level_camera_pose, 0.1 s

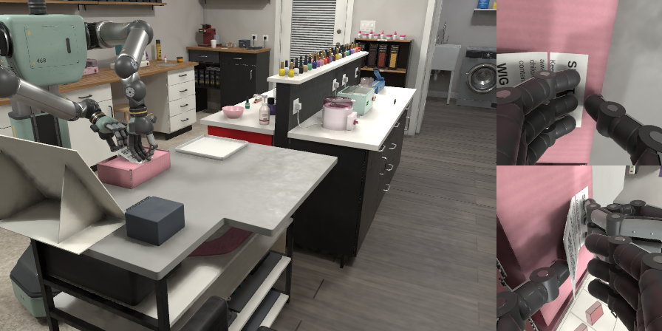R -452 480 1431, 69 45 -57, 42 -89 -19, 14, tips 0 -17 146, 23 14 147, 0 15 146, -23 14 147. L -363 501 1383, 8 100 -4, 91 -9 -41, 5, tips 0 14 145, 23 -9 145, 0 -9 145, -23 -9 145. Base. Camera 588, 0 36 93, 100 -1 0
R387620608569545443542411481014t500500500i500500500m500500500r500500500 L409625596508600496591491459005t500500500i500500500m500500500r500500500 B500500500

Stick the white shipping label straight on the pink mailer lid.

R387620607569545443542411480013t500501499 L409625596507600496591492459009t500498501i500494504m500494503r500494503
